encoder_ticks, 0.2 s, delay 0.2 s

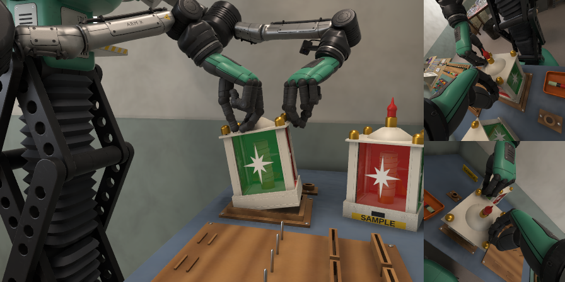R joints 15 17 -54 113 -5 -82 50, 371 24 975, 0 2 -100, 99 15 0, 0, tips 15 39 124, 23 52 124, 6 54 124, -10 41 61, -21 40 56. L joints 53 18 -49 51 81 -99 -111, 478 127 978, 1 -1 -100, 69 72 0, 0, tips 16 -45 121, 21 -56 122, 6 -53 123, -10 -43 56, -22 -42 51. Torso joints 450. Base. Camera 523 -604 1028, -31 94 -13, 95 31 0
2214,2240,1428,3332,1987,1119,2614,0,15,39,124,23,52,124,6,54,124,-10,41,61,-21,40,56,2646,2255,1489,2624,2969,917,780,0,16,-45,121,21,-56,122,6,-53,123,-10,-43,56,-22,-42,51,450,0,0,2048

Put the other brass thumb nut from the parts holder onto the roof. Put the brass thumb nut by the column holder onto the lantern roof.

2213,2240,1429,3332,1988,1120,2614,10,15,37,124,25,63,127,6,59,126,-10,41,64,-21,40,59,2645,2256,1490,2628,2969,917,782,4,16,-41,123,23,-65,125,7,-55,125,-10,-42,59,-21,-40,54,450,0,0,2048
